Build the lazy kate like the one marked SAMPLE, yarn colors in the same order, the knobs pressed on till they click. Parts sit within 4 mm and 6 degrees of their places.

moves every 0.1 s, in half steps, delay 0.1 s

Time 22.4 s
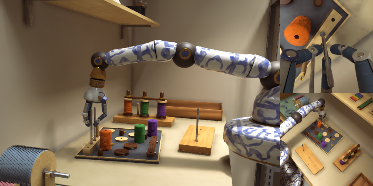C508 R453573527487599501401487500015t500485646i514508646m486508646e542502517

Rt500504500i496498500m504498500
Rt500504500i496497500m504498500
Rt500504500i496497500m504497500
Rt500499500i499499500m501499500
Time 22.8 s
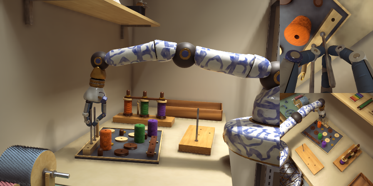C508 R453573527487599501401487500007t500489646i510506647m490506647e542502517

Rt500504498i493496496m506496496
Rt500509494i487493491m512493491
Rt500513493i484491489m516491489
Ri485492490m515492490
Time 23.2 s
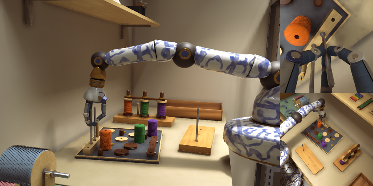C508 R453573527487599501401487500004t500490646i508505646m491505646e542502517

R500488500m514492491
R500470500
R502452501
R503438499501500503500
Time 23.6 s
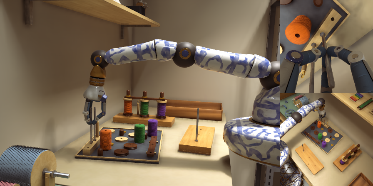C508 R453571527487599501401487500003t500491646i508505646m492505646e542502517

R510424502
R524410506502500505500
R544414515500500504500
R570432524
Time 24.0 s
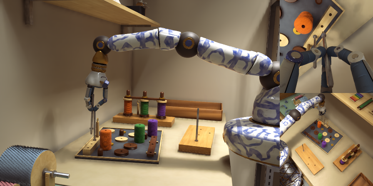C508 R455556528484599502401484500003t500491646i507505646m492505646e546489517

R591462531
R601488533
R605502535500500496500
R603510534i487491491
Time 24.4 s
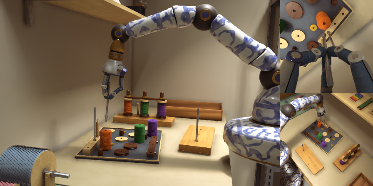C508 R472546534482598502402482500003t500491646i507505646m492505646e562465520

R605512535501500494500
R605512535499500493500
R603510534
R603510534498500495500
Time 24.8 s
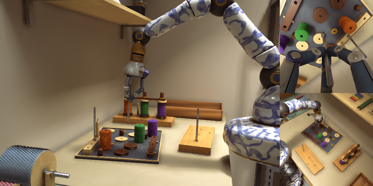C508 R494548541485599502401485500003t500491646i508505646m492505645e576452522

R603510534501500494500
R603510534501500494500
R603510534
R605512535498500495500
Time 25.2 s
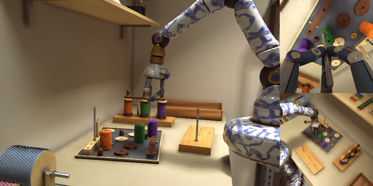C508 R515550548487599502401487500003t500491646i508505646m492505645e589445523

R602510536499500493500
R600510535
R602510536500500496500
R605510535500500496500
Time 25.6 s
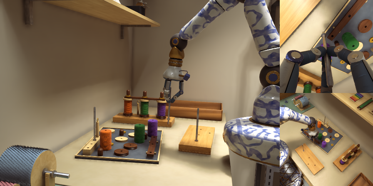C508 R537553555490599501401490500003t500490646i508504646m492505645e600440522

R600510535501500494500
R600510535
R591516531500500496500
R576528527
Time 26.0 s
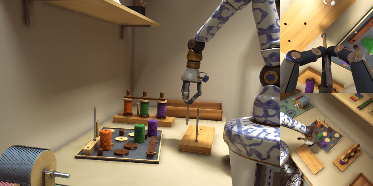C508 R559555563492600501400492500003t500490646i508504646m492505645e608438520

R553532519500500496500
R532528512
R515518505
hold
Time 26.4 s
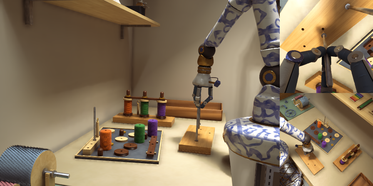C508 R571561567494600501400494500003t500490646i508504646m492505645e610438523

R500502500
hold
Ri487491491m513491492
R500506500499500502500
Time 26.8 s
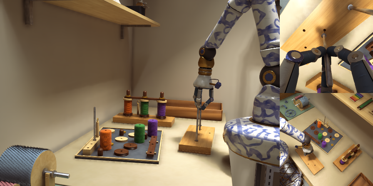C508 R572562567494600501400494500003t500490646i508504646m492505645e609439524

R500518500498500504500
R500524500498500504500
R498522499
R500518500
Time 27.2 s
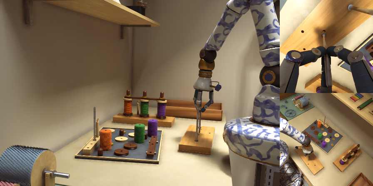C508 R572565567493600500400493500003t500490646i508504646m492504646e608439526

R500516500
R500510500
R500504500
hold
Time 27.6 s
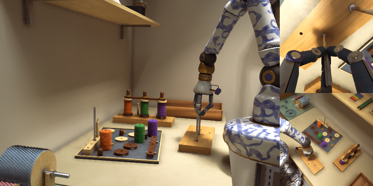C508 R572569567492600500400492500003t500490646i508504646m492504646e606440528

hold
hold
R500508500
R500518500
R500520500
